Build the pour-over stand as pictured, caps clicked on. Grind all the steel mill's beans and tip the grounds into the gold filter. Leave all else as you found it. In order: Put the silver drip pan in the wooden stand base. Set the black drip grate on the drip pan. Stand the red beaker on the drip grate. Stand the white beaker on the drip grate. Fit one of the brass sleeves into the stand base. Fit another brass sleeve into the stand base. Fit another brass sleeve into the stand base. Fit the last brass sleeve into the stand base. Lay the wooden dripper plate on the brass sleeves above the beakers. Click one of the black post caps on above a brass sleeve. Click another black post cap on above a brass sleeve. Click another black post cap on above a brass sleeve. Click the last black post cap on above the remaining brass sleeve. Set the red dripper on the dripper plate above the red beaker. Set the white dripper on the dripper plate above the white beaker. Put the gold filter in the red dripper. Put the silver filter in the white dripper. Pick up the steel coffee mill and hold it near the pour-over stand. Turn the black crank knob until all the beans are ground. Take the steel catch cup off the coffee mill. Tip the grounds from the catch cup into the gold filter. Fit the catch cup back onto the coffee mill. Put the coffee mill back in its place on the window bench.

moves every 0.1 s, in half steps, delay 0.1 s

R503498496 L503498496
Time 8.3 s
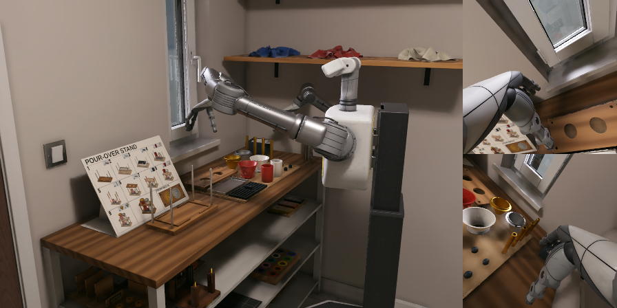C515 R575620828500600500406500533104t509490633i525612635m507613635r489613631e670619804 L469599740500600500594500467104t509510633i525388635m507387635r489387631e498550643

L497498483500498500500
R500496498 L490498464500496500500
L481498436500492500500
R501496496 L473498410500488500500
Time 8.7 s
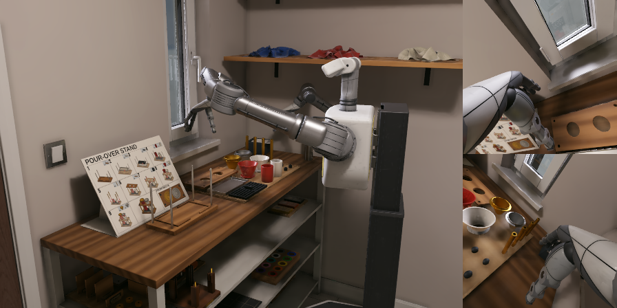C515 R575620828500600500406500533104t509490633i525612635m507613635r489613631e670619804 L468599736500600500595500469104t509510633i525388635m507387635r489387631e497549641

L468498395500484500500
L467498389500482500500
L467498389500480500500
L465498386500478500500
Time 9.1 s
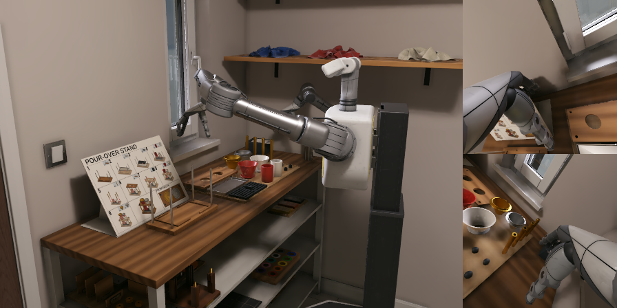C515 R575620828500600500406500533104t509490633i525612635m507613635r489613631e670619804 L460599711499600501598501482104t509510633i525388635m507387635r489387631e494548618

L465498386498476498500
L465498386498476498500
L465498388498474500500
L465498388498474500500
